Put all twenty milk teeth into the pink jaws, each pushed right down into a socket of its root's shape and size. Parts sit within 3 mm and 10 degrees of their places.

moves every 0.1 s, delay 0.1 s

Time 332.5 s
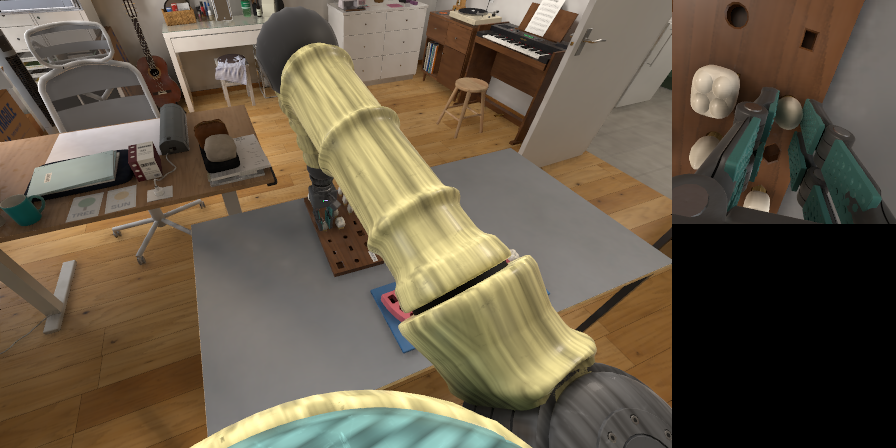C545 R489689445500600501405500468021e486537371 E470545

hold
hold
R500493500
R500484500
R500473500
R500466498
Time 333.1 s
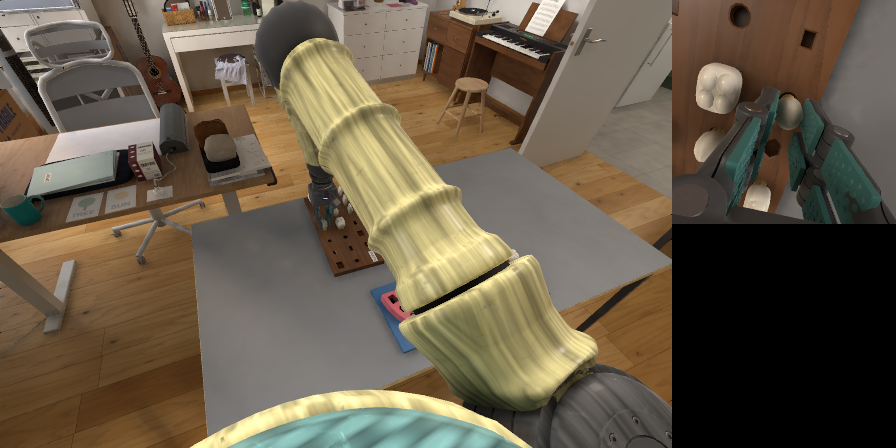C545 R490685445500600501405500468020e486532370 E470545

R506461490500496500500
R514462480499492500500
R522470469499491500500
R527482461499491500500e518464488
R529491457499491500500
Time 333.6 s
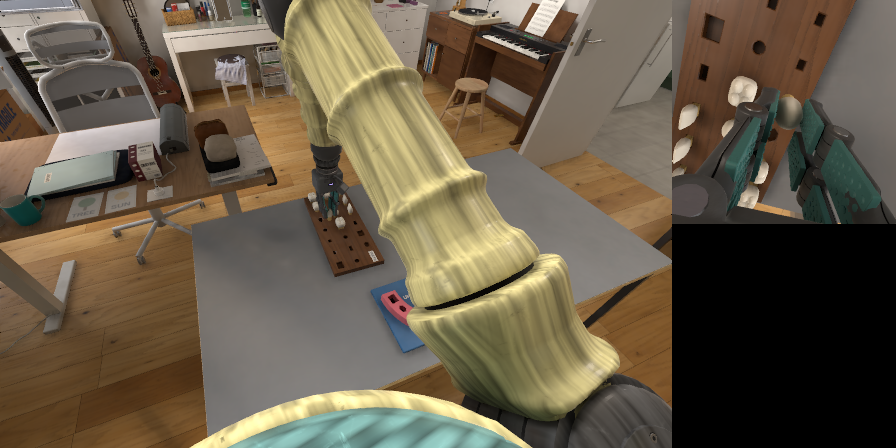C545 R496667435500600501409500457020e494512363 E470545

R530496457499491499500
R530498456500491499500
R530499456500491500500
R530499456499491500500
R531500457499490500500
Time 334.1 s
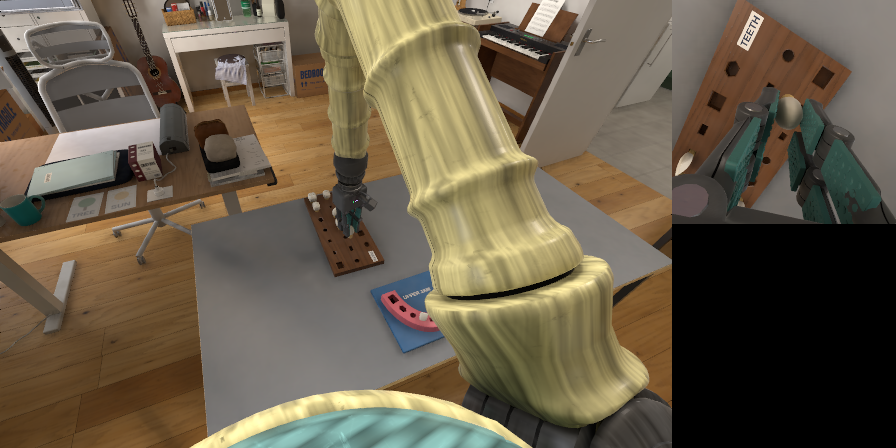C545 R514665409500600501419500441020e510499361 E470545

R530500457499490499500
R530499456499491499500
R530499456500491500500
R530499456500491500500
R530500457499491499500
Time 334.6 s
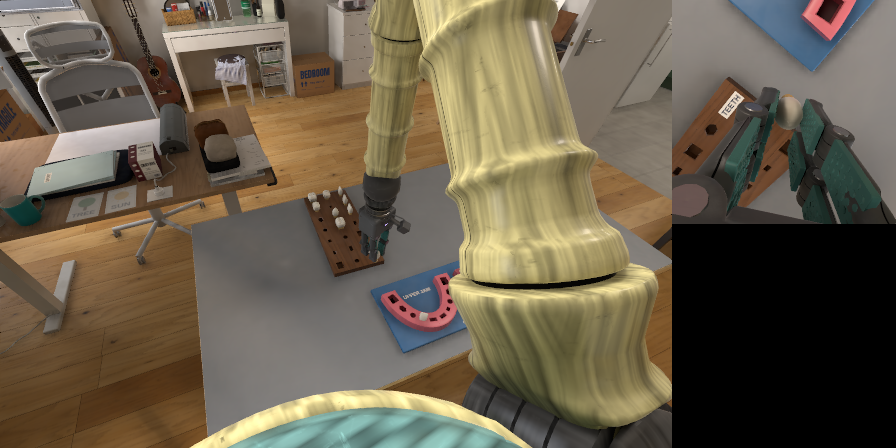C545 R530665385499600501431500428020e529491360 E470545

R529501457499491499500
R529504457499491500500
R529506458500491500500
R525510465500492499500
R518512474499493499500
